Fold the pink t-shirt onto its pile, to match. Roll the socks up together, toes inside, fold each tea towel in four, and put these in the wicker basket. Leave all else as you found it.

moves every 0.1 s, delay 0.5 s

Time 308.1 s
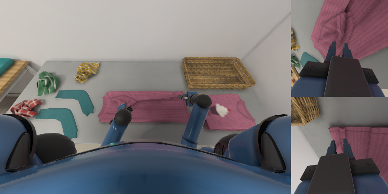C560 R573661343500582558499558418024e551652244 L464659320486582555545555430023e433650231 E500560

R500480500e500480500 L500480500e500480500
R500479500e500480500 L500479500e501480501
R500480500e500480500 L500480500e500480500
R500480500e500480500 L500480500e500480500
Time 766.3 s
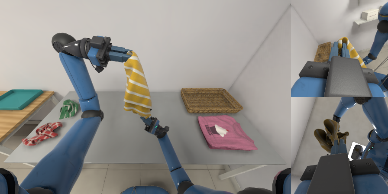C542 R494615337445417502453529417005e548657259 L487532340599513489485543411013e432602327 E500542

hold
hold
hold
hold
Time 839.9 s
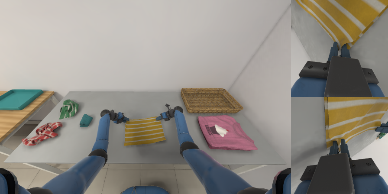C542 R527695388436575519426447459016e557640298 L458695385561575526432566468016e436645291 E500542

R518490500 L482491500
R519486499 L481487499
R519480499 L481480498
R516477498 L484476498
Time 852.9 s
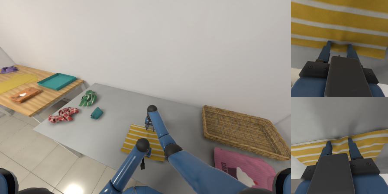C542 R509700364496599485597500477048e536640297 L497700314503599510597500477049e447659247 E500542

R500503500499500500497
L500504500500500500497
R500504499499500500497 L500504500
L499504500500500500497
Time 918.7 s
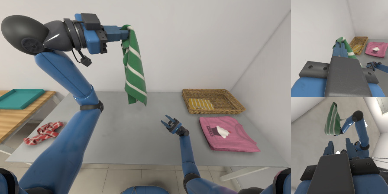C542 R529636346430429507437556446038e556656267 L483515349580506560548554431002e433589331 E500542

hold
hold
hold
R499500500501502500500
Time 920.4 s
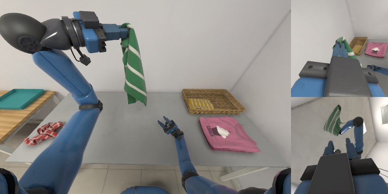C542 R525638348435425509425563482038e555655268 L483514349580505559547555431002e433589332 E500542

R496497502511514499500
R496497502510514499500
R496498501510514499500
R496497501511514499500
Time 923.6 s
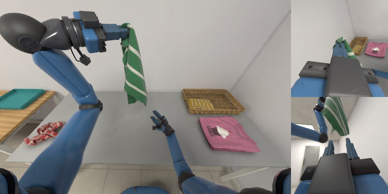C542 R511629354442420515542486590038e550655268 L483514349580505559547555431002e433589332 E500542

R498498501504506499500
R497497501508513498500
R496497501510515498500
R496497501510515498500
R496497501509515498500
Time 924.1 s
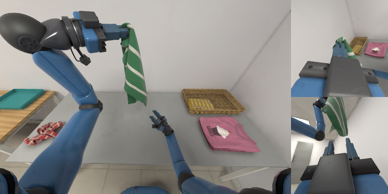C542 R510629353443420515547483587038e550656267 L483514349580505559547555431002e433589332 E500542

R496497500509515498500
R496498500508513498500
R497498500507511498500
R498499500505508499500
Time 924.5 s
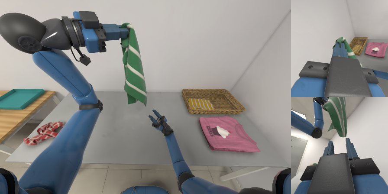C542 R509628354443419516563471572038e550655267 L483514349580505559547555431002e433589332 E500542

R499499500503505499500
hold
R500500500501501500500
R500500500
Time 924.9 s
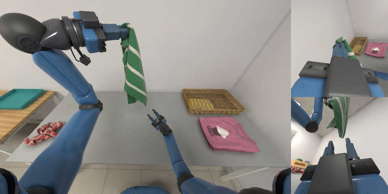C542 R507627354444419518574461554038e549656267 L483514349580505559547555431002e433589332 E500542

hold
hold
R499497499
R498495499
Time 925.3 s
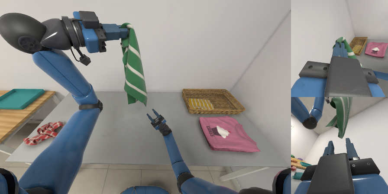C542 R507627354444419518576458549038e549656267 L483514349580505559547555431002e433589332 E500542

R496492499
R495488499
R494486498
R493484498
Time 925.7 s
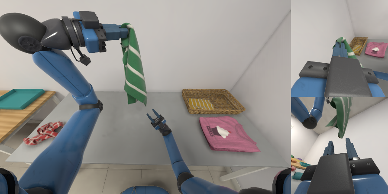C542 R507626354445419518577458549038e549656267 L483514349580505559547555431002e433589332 E500542

R492483498
R492483498
R493483498
R493483498
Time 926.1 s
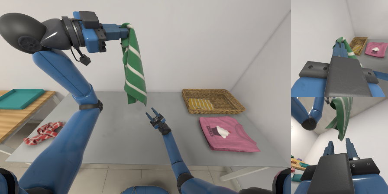C542 R504621354445419518577458549038e549656266 L483514349580505559547555431002e433589332 E500542

R492483498
R492483498
R494485498
R495488498
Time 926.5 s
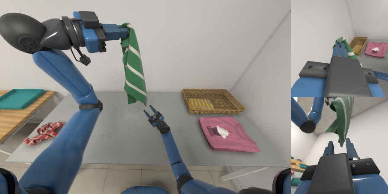C542 R501614353445419518577458549038e548656265 L483514349580505559547555431002e433589332 E500542

R496491499
R497493499
hold
hold
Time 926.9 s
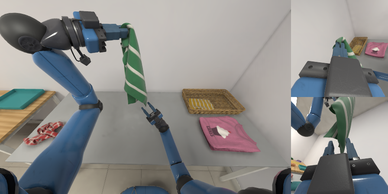C542 R498607353445419517577458549038e548656264 L483514349580505559547555431002e433589332 E500542

hold
R500501501
R500503503
R500505505
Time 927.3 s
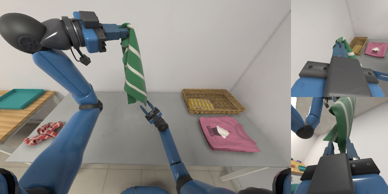C542 R497604352445419518577458549038e547656264 L483514349580505559547555431002e433589332 E500542

R500507506
R500510508
R500511509
R500510509
R500508507
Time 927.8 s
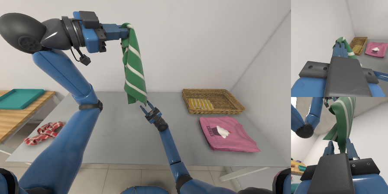C542 R497606354445419518577458549038e547656265 L483514349580505559547555431002e433589332 E500542

R500506505
R500503503
R500501502
hold
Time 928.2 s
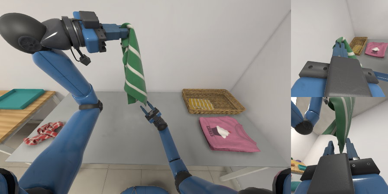C542 R497610357445419518577458549038e546655269 L483514349580506559547555431002e433589332 E500542

hold
hold
hold
hold
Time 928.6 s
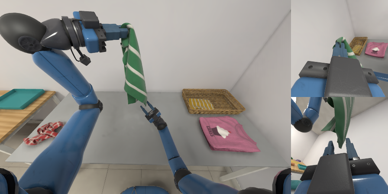C542 R497612359445419518577458549038e546654271 L483514349580505559547555431002e433589332 E500542

R499500499
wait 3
R500499499500500500462
hold
R500500500
hold
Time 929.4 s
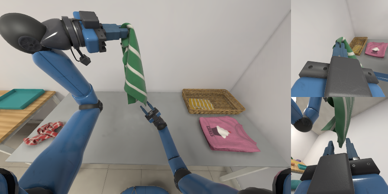C542 R496612359445419518577458549038e546654271 L483514349580505559547555431002e433589332 E500542

hold
hold
hold
hold
hold
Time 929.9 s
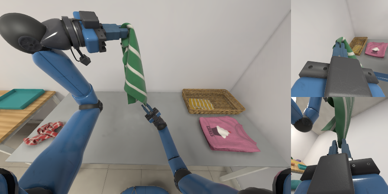C542 R496612359445419518577458549002e546654271 L483514349580505559547555431002e433589332 E500542

hold
R502495499501501499500 L498500501
R504490499501503497500 L495501502
R506484499502505494500 L492501503500501499500
R508478498504507493500 L488502503
R511473498505508491500 L486503505499501499500
R512471499505510490500 L484504507
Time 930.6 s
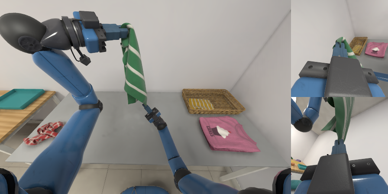C542 R497611359444419518577457548002e546654271 L482514349581505559547555431002e433589331 E500542

R513470499505511489500 L485506507
R513471499506510489500 L486507507499501499500
R512472499506510489500 L487508507498501499500
R511474499506510489500 L488508508498501499500
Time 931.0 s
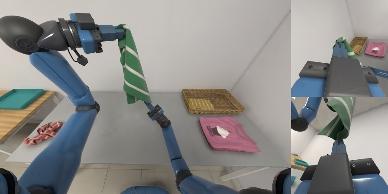C542 R501601359436425520575445536002e549655268 L477516351581505558547553430002e427591330 E500542

R511476499507509488500 L488510508497501499500
R511477499507508488500 L488512508497501499500
R511478499506508489500 L489513508497500498500
R511479500506509489500 L490515508497501498500
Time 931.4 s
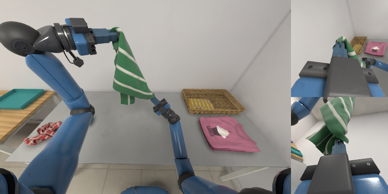C542 R506590358429434524570432521002e551655269 L471518354582505557547552428002e421595327 E500542

R510478500507509488500 L491516508497501499500
R509478500507509488500 L491517509497501499500
R508478500506508488500 L493518510497501498500
R508477500506508487500 L494519510497501498500
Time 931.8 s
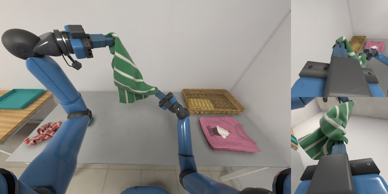C542 R510580358421445528559419506002e554654273 L466524358583506556547548426002e418600324 E500542

R507476500504508486500 L495521510496501499500
R507475500502507486500 L495523510496501499500
R507474500502507486500 L496525510496501499500
R506474500502507485500 L497526511496501499500
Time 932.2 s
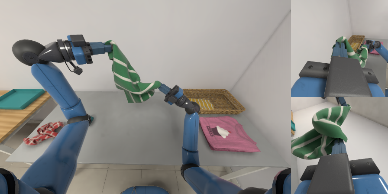C542 R515569358416459535540409489002e557651280 L462532362584506554547542422002e416607321 E500542

R505473501502507485500 L497528511495501499500
R504473501502507485500 L498530511495500500500
R502474501499508486500 L500531511496501500500
R501473501497508487500 L502532511496501499500
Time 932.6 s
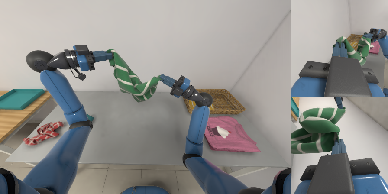C542 R518558358413476543518403482002e561644293 L460543367585508552546537419002e417614317 E500542

R499473502495508488500 L503534510495501499500
R497474502494509489500 L505535510496501500500
R496478502494508491500 L506531509497501500500
R497482502495506492500 L506526507497501500500
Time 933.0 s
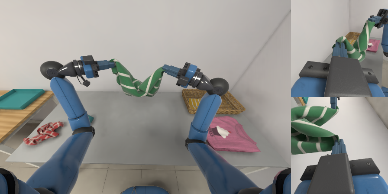C542 R520548359415492552497402480002e566630308 L460555372585510551546532417002e420622312 E500542

R498487501497504494500 L505519504497501500500
R498491500498503496500 L503512503
R499495500 L502506501
hold
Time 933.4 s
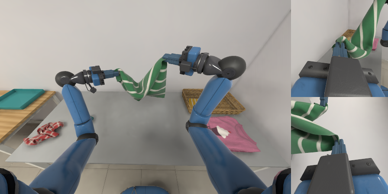C542 R518536360423512562478403491002e564611322 L462571377586513549545526414002e424630307 E500542

hold
hold
hold
hold
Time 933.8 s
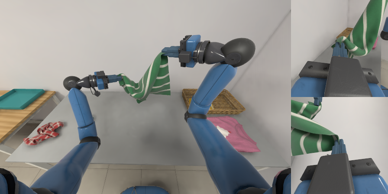C542 R518533361426517565473404494002e562603327 L463576378587514548544524413002e426632305 E500542

L499499499
hold
hold
hold
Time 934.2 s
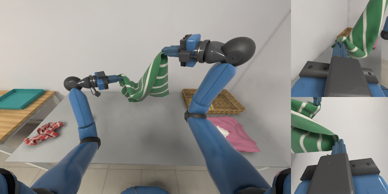C542 R518533361426517565473404494002e562603327 L463576378587514548544524413002e426632305 E500542

hold
hold
hold
hold
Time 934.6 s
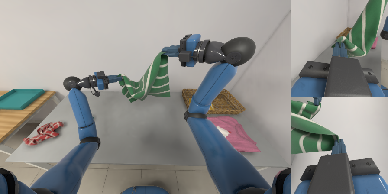C542 R518533361426517565473404494002e562603327 L463575378587514548544524413002e426632305 E500542

hold
L500500500500500500533
hold
hold
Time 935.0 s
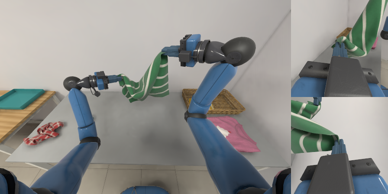C542 R518533361426517565473404494002e562603327 L463575378587514548544524413002e426632305 E500542

hold
hold
hold
hold
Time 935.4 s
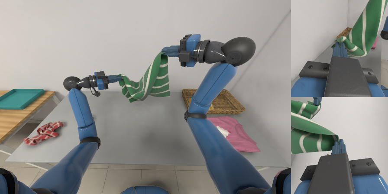C542 R518533361426517565473404494002e562603327 L463576378587514548544524413011e426632305 E500542

L499499499
L498499498
L497499498
L495499497
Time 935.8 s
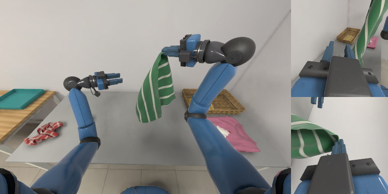C542 R518533361426517565473404494002e562603327 L463576378587514548544524413035e426632305 E500542

L493499495
L490498494
L487497493
L486497492
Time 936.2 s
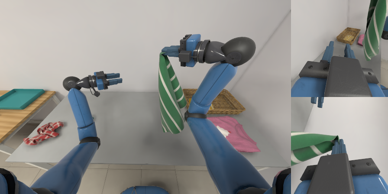C542 R518533361426517565473404494002e562603327 L462575377587514548544524413035e425632305 E500542

L487498492
L490498494
L494498496
hold
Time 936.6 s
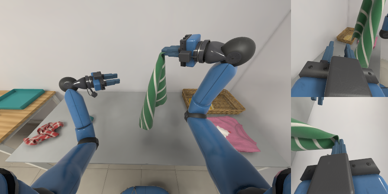C542 R518533361426517565473404494002e562603327 L458575375587514548544524414035e422632304 E500542

L499500499
hold
hold
hold
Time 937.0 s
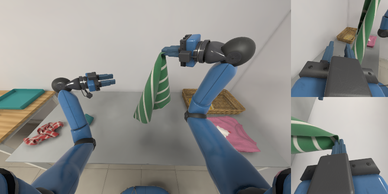C542 R518533361426517565473404494002e562603327 L454574372587514548544524413035e420632303 E500542

hold
hold
hold
hold
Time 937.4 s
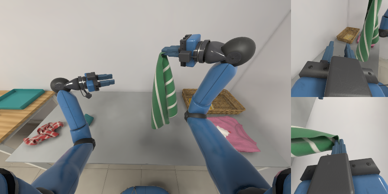C542 R518533361426517565473404494002e562603327 L453574372587514548544524413035e419632303 E500542

hold
hold
hold
hold
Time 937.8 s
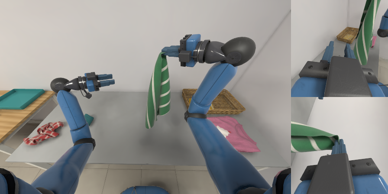C542 R518533361426517565473404494002e562603327 L453574372587514548544524413035e419632303 E500542

hold
hold
hold
hold
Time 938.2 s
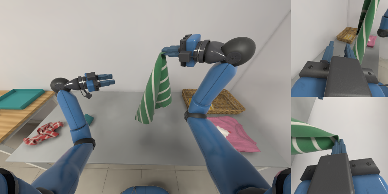C542 R518533361426517565473404494002e562603327 L453574372587514548544524413035e419632303 E500542

hold
hold
hold
hold
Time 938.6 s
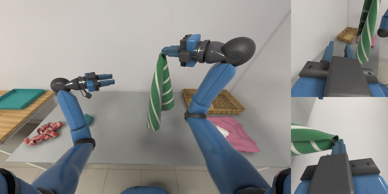C542 R518533361426517565473404494002e562603327 L453574372587514548544524413035e419632303 E500542

hold
hold
hold
hold
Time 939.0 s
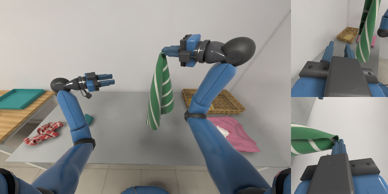C542 R518533361426517565473404494002e562603327 L453574372587514548544524413035e419632303 E500542

hold
hold
hold
hold
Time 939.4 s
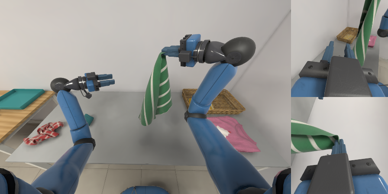C542 R518533361426517565473404494002e562603327 L453574372587514548544524413035e419632303 E500542

hold
hold
hold
hold
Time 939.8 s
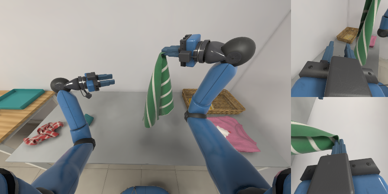C542 R518533361426517565473404494002e562603327 L453574372587514548544524413035e419632303 E500542

hold
hold
hold
hold
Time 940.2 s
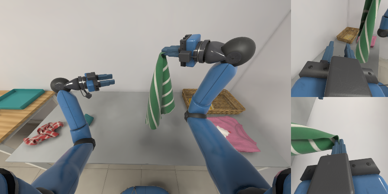C542 R518533361426517565473404494002e562603327 L453574372587514548544524413035e419632303 E500542

hold
hold
hold
hold
